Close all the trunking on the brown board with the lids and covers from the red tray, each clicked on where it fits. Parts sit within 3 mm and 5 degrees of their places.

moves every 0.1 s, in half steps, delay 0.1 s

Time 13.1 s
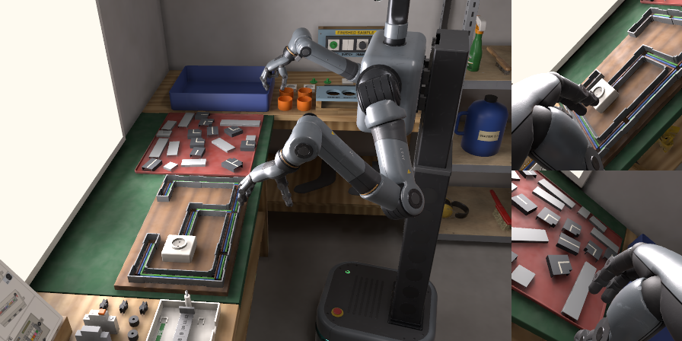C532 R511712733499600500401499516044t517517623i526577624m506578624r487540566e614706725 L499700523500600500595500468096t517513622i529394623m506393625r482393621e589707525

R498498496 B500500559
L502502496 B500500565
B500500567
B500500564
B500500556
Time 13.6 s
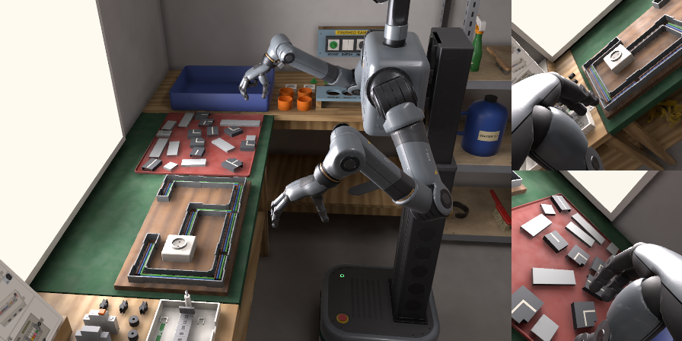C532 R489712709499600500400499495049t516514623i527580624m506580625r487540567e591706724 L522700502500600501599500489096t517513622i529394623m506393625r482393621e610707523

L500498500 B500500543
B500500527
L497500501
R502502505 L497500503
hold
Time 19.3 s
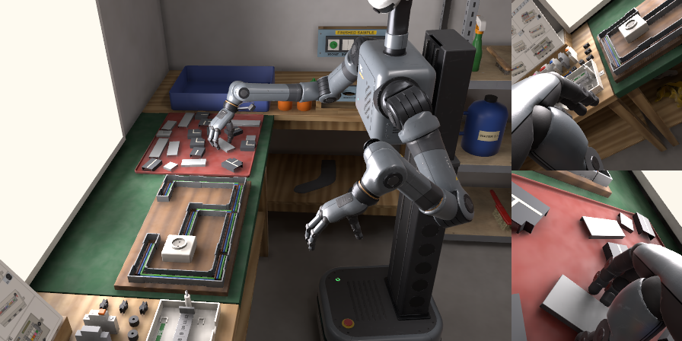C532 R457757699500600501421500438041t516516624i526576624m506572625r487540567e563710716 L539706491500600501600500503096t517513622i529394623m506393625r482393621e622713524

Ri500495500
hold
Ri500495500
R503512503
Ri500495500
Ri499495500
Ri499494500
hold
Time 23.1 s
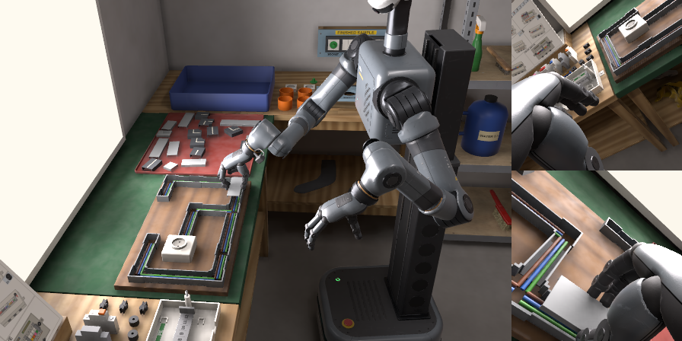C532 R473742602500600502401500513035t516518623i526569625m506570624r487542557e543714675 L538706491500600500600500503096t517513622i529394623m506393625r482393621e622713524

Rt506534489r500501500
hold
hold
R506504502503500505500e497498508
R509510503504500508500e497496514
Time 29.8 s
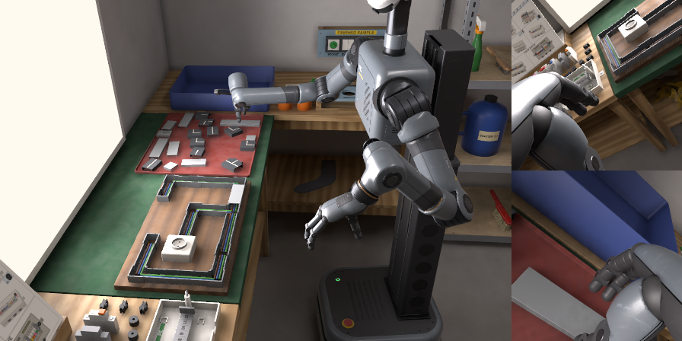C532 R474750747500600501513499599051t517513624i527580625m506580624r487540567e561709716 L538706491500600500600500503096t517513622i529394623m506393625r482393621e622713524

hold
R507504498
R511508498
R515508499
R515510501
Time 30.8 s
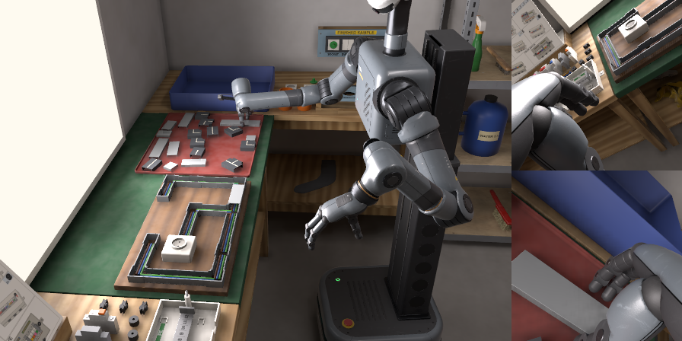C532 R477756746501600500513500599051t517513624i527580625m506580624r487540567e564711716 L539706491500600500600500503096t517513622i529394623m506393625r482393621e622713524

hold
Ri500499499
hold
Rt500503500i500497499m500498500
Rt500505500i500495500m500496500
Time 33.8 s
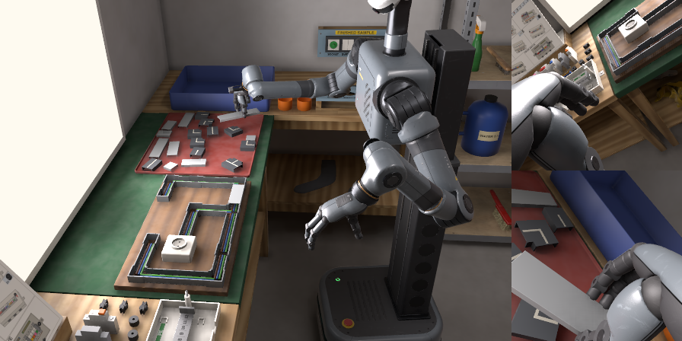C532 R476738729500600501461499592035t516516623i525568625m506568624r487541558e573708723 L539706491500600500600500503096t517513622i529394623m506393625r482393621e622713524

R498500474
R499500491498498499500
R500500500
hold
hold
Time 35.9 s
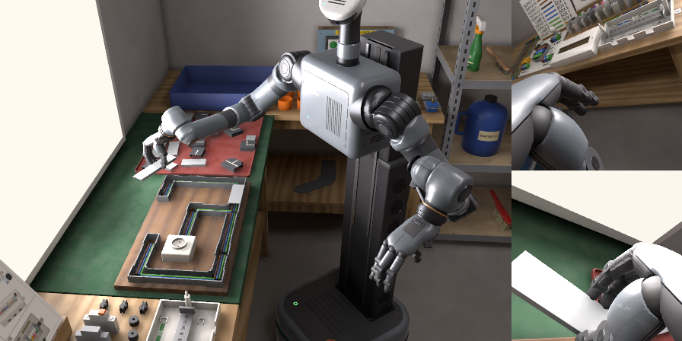C532 R400738629500600501417499556035t516516623i525568625m506568624r487542557e485709677 L572706461500600500585500552096t517513622i529394623m506393625r482393621e628713532

B537503566
B533502558
L501498502 B530502549
Rt506535490m500483493r500501500 B525502541
R499500503498500501500 B518501532
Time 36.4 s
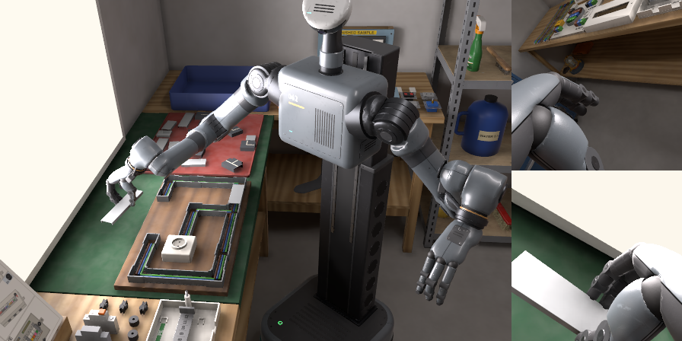C532 R385738575500600501406499534035t516516623i525568625m506568624r487542557e455709642 L592706453500600500570500571096t517513622i529394623m506393625r482393621e629713535

R500498504 L501500502 B512501521
L502498504 B506501510
R501498506 L499498503
Rt502535490
hold
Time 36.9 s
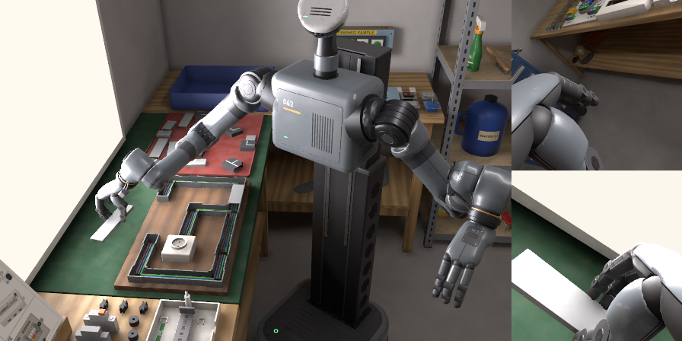C532 R382738559499600500404499528035t519516623i525568625m506567624r486543557e448709631 L597706452500600500565500576096t517513622i529394623m506393625r482393621e629713536

hold
R503500497500498500500 B500500500
R517500484500486500500
R533502466500470500500
R547502452500452500500
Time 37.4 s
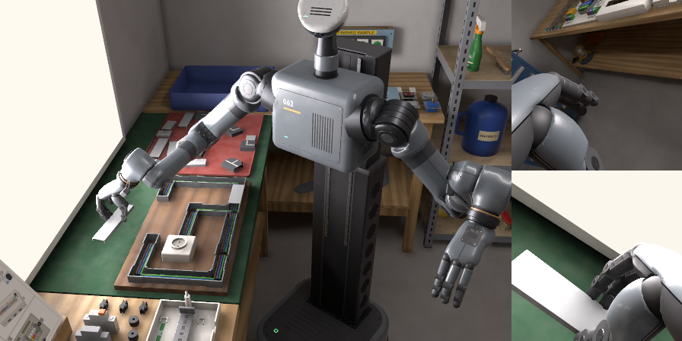C532 R384738558499600500403499524035t517516623i525568625m506567624r486543557e448709632 L597706452500600500565500576096t517513622i529394623m506393625r482393621e629713536

R557504441500440500500
R560504437500432500500e497486523
R561504439500428500500e492482523
R559502440499428498500e489482515
R559502440499428498500e486482508
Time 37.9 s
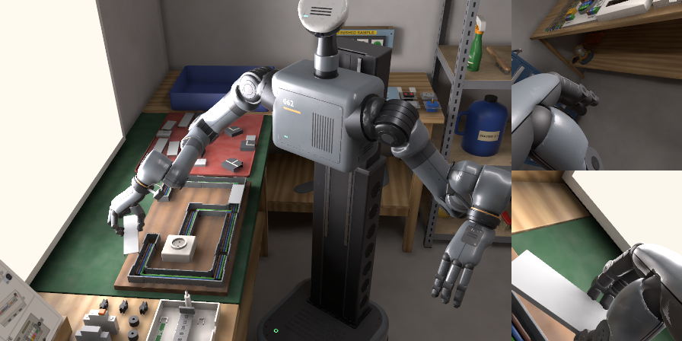C532 R399739543499600500405499468035t517516623i525568625m506567624r486543557e448706637 L597706452500600500565500576096t517513622i529394623m506393625r482393621e629713536

R558502438497428499500
R560504437497426499500
R560504437500426500500
R561504435500428500500
R560502437499436498500
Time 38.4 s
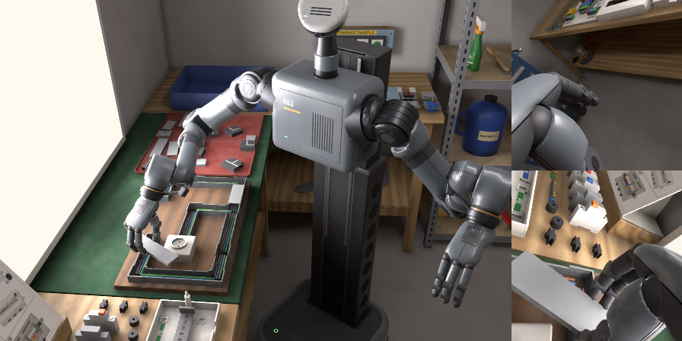C532 R415740526499600500447500415035t517516623i525568625m506567624r486543557e443702636 L597706452500600500565500576096t517513622i529394623m506393625r482393621e629713536

R555502441499444498500
R546504450499464498500
R536506463499482498500
R520504481
hold
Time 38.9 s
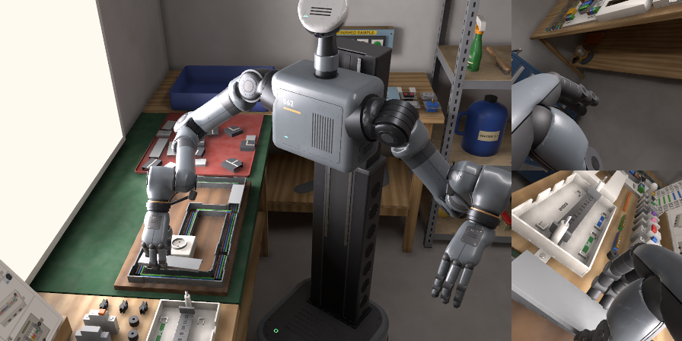C532 R428742512500600500486500401035t517516623i525568625m506567624r486543557e438700625 L597706452500600500565500576096t517513622i529394623m506393625r482393621e629713536

hold
Rt502535490
hold
R503504497500498500500
R505510491501494497500
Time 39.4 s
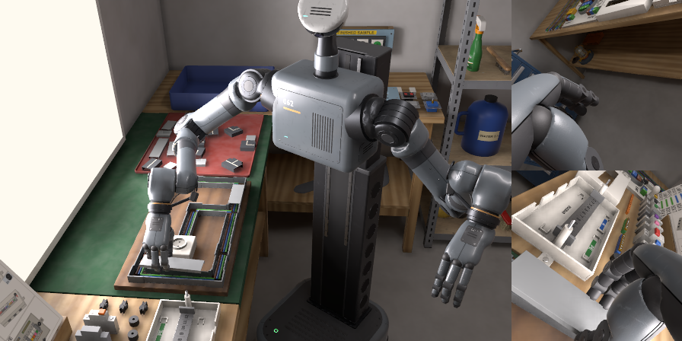C532 R429742511501600500486500401035t516516623i525568625m506567624r486543557e438701625 L597706452500600500565500576096t517513622i529394623m506393625r482393621e629713536

R508514488502492495500
R508516488502492495500
R507514491500494496500
R502506495501496497500
hold
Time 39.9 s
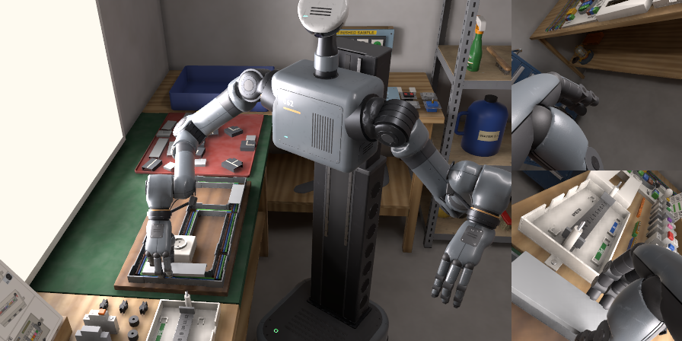C532 R431746509504600501492501400035t516516623i525567625m506567624r486543557e438701622 L597706452500600500565500576096t517513622i529394623m506393625r482393621e629713536

hold
R501500502
hold
R501500502498500501500
R502498504489502496500
R501498508483504492500
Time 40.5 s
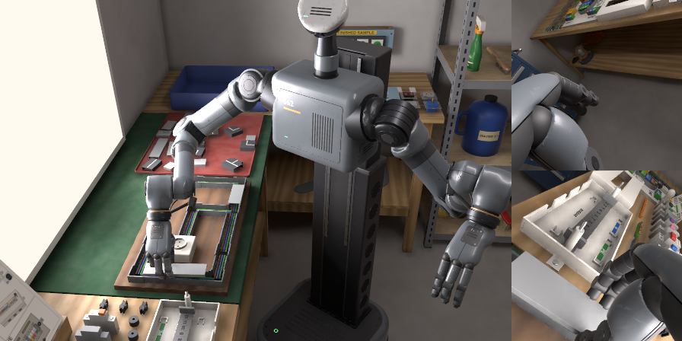C532 R431746509504600501493501400035t516516623i525567625m506567624r486543557e438701621 L597706452500600500565500576096t517513622i529394623m506393625r482393621e629713536

R501506506489504494500
R501514502
R498510496
R495506493
R496504495503500503500
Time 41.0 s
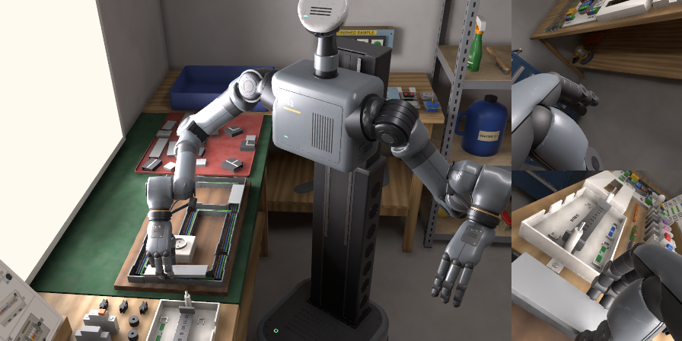C532 R431747509508599493491494401035t516516623i525567625m506567624r486543557e440703625 L597706452500600500565500576096t517513622i529394623m506393625r482393621e629713536

R499504498507500506500
R502506499511500506500
R501508497512500503500
R501504497508500503500
hold
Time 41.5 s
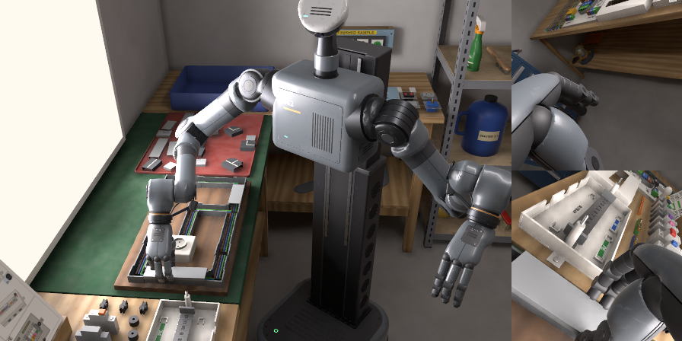C532 R431749509505600501491501400035t516516623i525567625m506567624r486543557e439703621 L597706452500600500565500576096t517513622i529394623m506393625r482393621e629713536

hold
hold
R500516500
R500530500
R499530503502498499500
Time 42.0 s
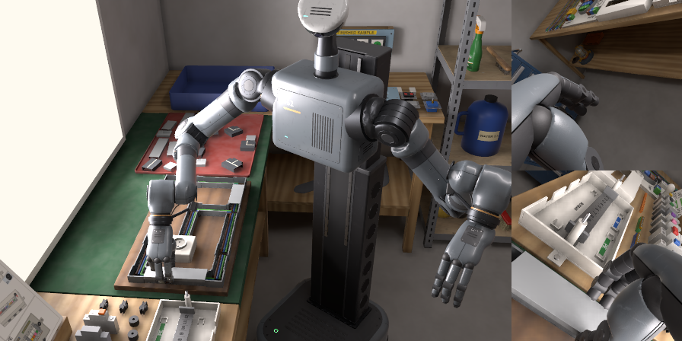C532 R431750509504600501491502400035t516516623i525567624m506567624r486543557e439703621 L597706452500600500565500576096t517513622i529394623m506393625r482393621e629713536

R499532503t505536490m500485495
R499532503504500498500
hold
R500520504
R500510504
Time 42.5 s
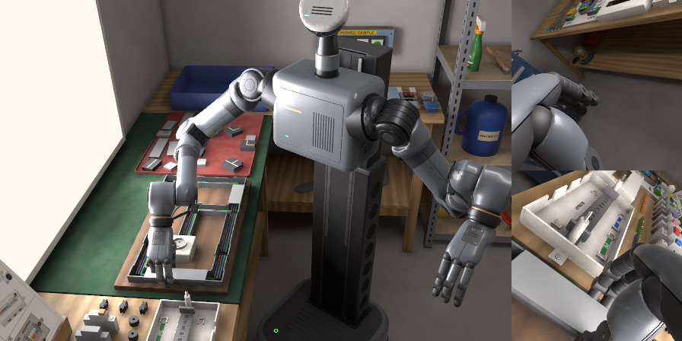C532 R431751508503600501491501400035t517515623i525566624m506566623r486543557e440703620 L598706452499600500565500576096t517513622i529394623m506393625r482393621e629713536

R500502504
R500494504
R499492503
hold
R501498502
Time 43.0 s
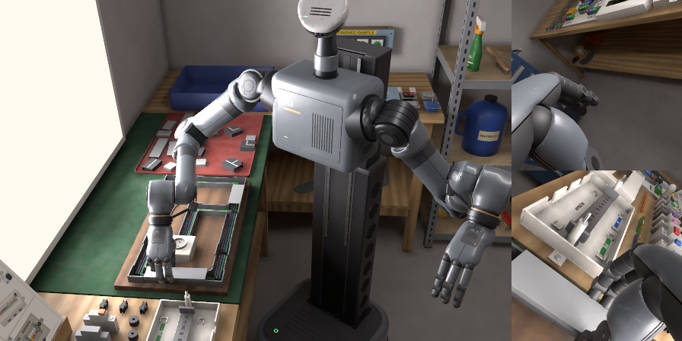C532 R431749509504600502491502400035t517515623i525567624m506567624r486543557e439703621 L597706452500600500565500576096t517513622i529394623m506393625r482393621e629713536

Rt503536490m500484493
hold
R500502500500498500500
R500502500501498502500
R500504500
hold
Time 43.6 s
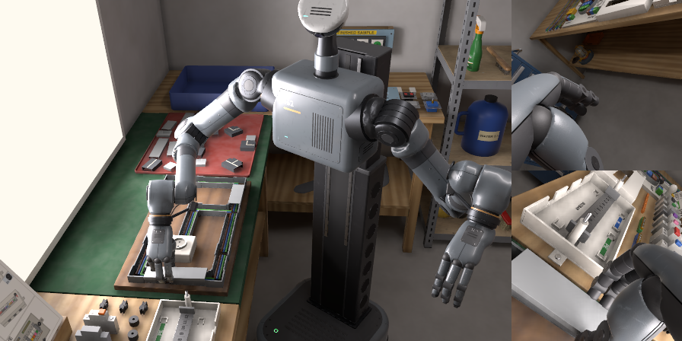C532 R431749509503600502492503400035t516516623i525567625m506567624r486543557e439702621 L597706452500600500565500576096t517513622i529394623m506393625r482393621e629713536

R501504502
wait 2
Rt502519497i499491498m500491497
Rt499500500i500499500m500499500
Rt500499500i500501500m500501500
Rt500499500i500502500m500502500
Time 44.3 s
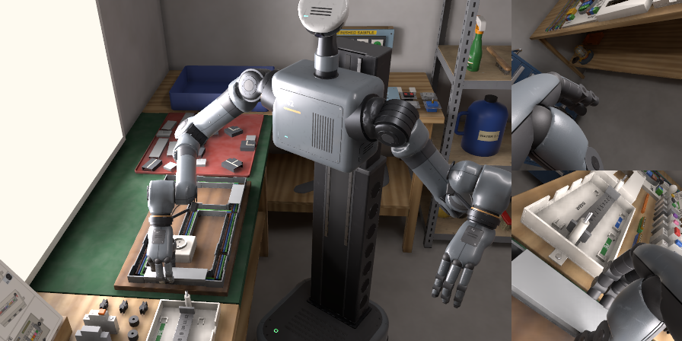C532 R431750509503600502492502400036t516514623i525568625m506567624r486543557e439703621 L597706452500600500565500576096t517513622i529394623m506393625r482393621e629713536

Rt500499500i500502500m500502500
R500500500t500498500i500502500m500502500
Rt500495500i501511500m500511500r500499504
Rt500496500i501512500m500512500r500499505
Rt501500500i501509500m500509500r500499505
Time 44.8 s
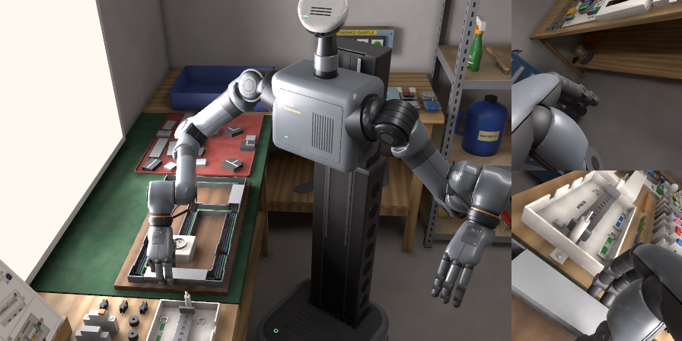C532 R431750509503600502492503400049t516510623i526576625m506575625r487542558e439703621 L597706452500600500565500576096t517513622i529394623m506393625r482393621e629713536

Ri500503500r500499505
R500496500t500503500r500499505
R500490500t500502500r500499504
R500478500
R500468500
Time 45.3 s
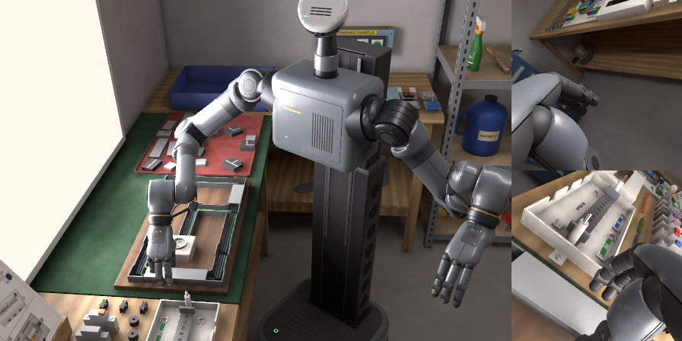C532 R431749509503600502492503400053t517512623i527581625m506581625r487540566e439702621 L597706452500600500565500576096t517513622i529394623m506393625r482393621e629713536

R504470494494500502500
R512482482485500504500
R517494473478500505500
R518498471476500506500
R515506478482500503500
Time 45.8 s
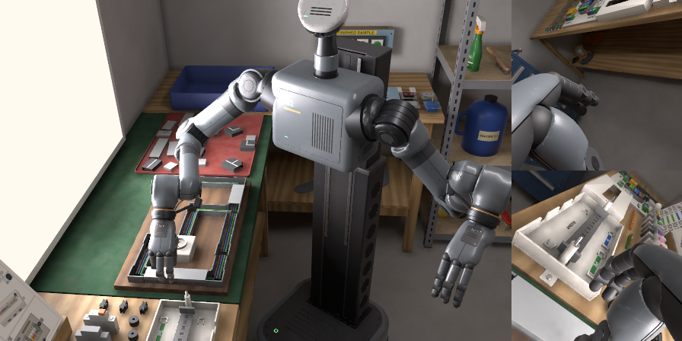C532 R433743505500600493492493401052t517512623i527581625m506581625r487540566e440703621 L597706452500600500565500576096t517513622i529394623m506393625r482393621e629713536

R509518490
R501528497
R497532499
R498534501
R499540503
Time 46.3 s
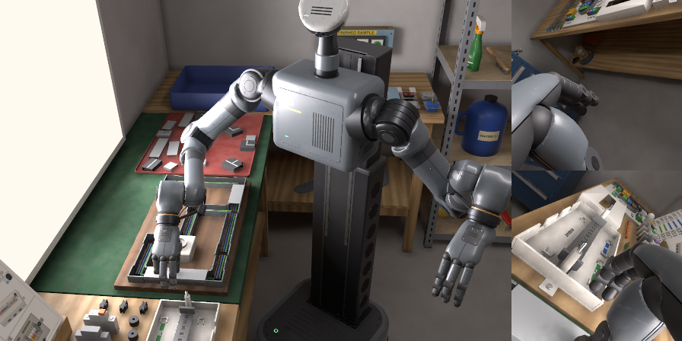C532 R435746501499599484492484402053t517512623i527581625m506581625r487540566e443707621 L598706452499600500565500576096t517513622i529394623m506393625r482393621e629713536

R496540502t500501501
R496540502
R496532502t501501501
R496522502
R496508502
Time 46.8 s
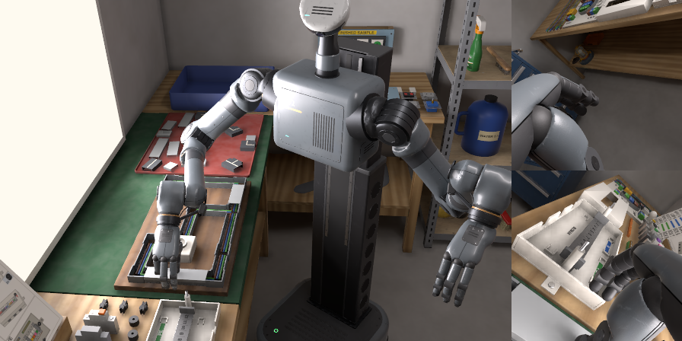C532 R435746502499599486492486401052t516513623i527581625m506581625r487540566e443707621 L598706452499600500565500576096t517513622i529394623m506393625r482393621e629713536

R498496501496500500500
R498490501
R500490500
hold
R500498500
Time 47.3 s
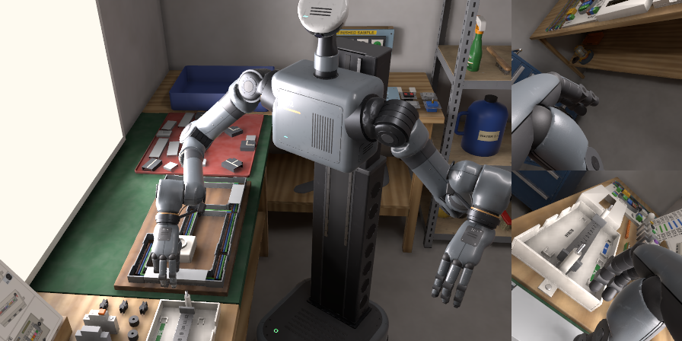C532 R435745501499599485492485401052t517513624i527581625m506581625r487540566e443706621 L597706452500600500565500576096t517513622i529394623m506393625r482393621e629713536

hold
hold
R500506500
R500514500
R500526500
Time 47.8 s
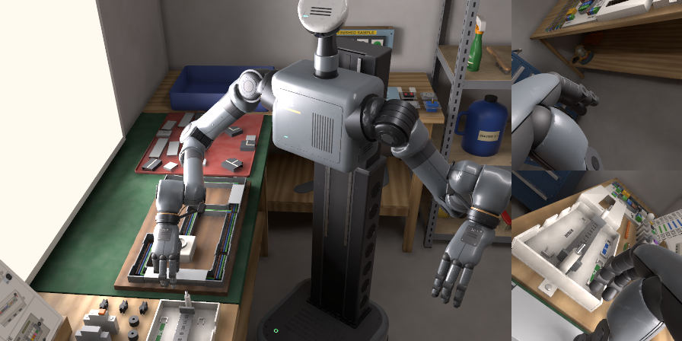C532 R435746501499599484492484402052t517513624i527581625m506581625r487540566e443706622 L597706452500600500565500576096t517513622i529394623m506393625r482393621e629713536

R500534500
R499542503t499500500
R499546503
R496546502
Rt501499501
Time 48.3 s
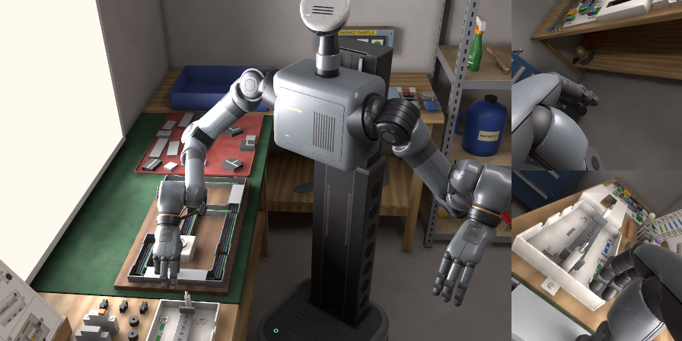C532 R435746501498599485492485401051t516513623i527581625m506581625r487540566e443707621 L598706453499600500565500576096t517513622i529394623m506393625r482393621e629713536

R494532502
R496518502
R496504500
R498490501t501497501
R500488500
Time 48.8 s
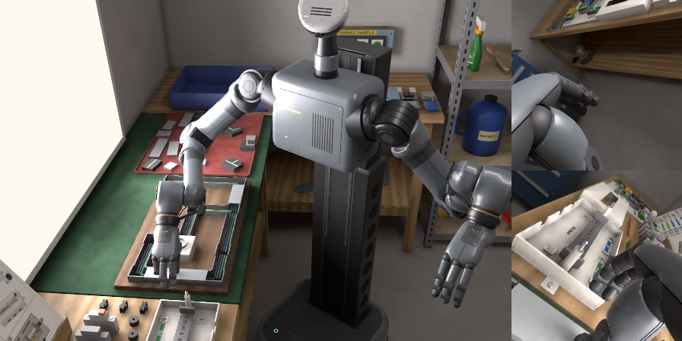C532 R435746501499599486492486401051t517513624i527581625m506581625r487540566e443707621 L597706452500600500565500576096t517513622i529394623m506393625r482393621e629713536

Rt500499500
R501498502t500501500
hold
hold
R500506500
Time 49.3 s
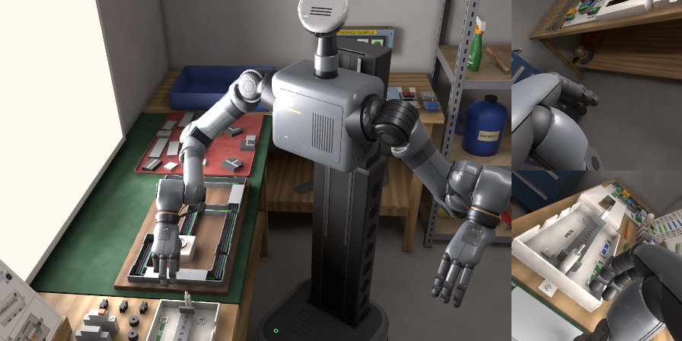C532 R435745502499599485492485401053t517512624i527581625m506581625r487540566e443706622 L597706452500600500565500576096t517513622i529394623m506393625r482393621e629713536

R500514500
R500528500
R500538500
R499548503t499501500
R498552501t500501500
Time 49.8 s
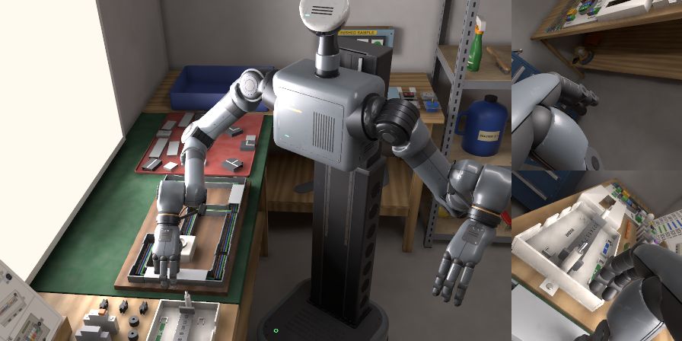C532 R435746501498599484492484402053t517512624i527581625m506581625r487540566e443707621 L598705452499600500565500576096t517513622i529394623m506393625r482393621e629713536

R496554500
R494550502t501501500
R494538502
R496520502t501501501
R496504500t501501501
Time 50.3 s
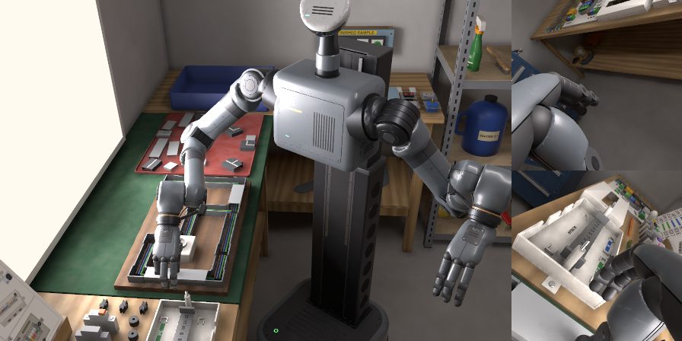C532 R435747502498599487492487401052t516513623i527581625m506581625r487540566e443707620 L598706453499600500565500576096t517513622i529394623m506393625r482393621e629713536

R497490499
R500488500
Rt500499500
hold
hold
